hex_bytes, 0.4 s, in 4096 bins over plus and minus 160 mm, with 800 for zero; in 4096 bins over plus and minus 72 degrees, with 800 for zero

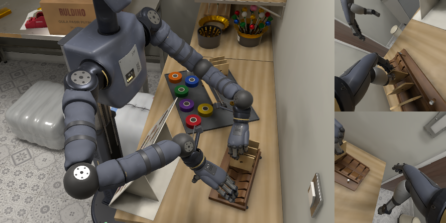R 115 959 618, 0 100 0, 92 0 -38, 96, tips 15 -23 117, 21 117 118, 4 118 119, -12 118 115, -28 114 95. L 225 1033 814, 16 98 -10, 41 3 91, 0, tips 15 -39 124, 24 -54 125, 7 -54 125, -10 -42 56, -22 -42 51. Base. Camera 1170, -3 69 72, 100 4 0

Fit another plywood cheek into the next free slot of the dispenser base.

80080080080080080000080080080080080080080080080080080080080080080083F8159208257EC821FFF800800800800800800800800800800800800800800800800800800
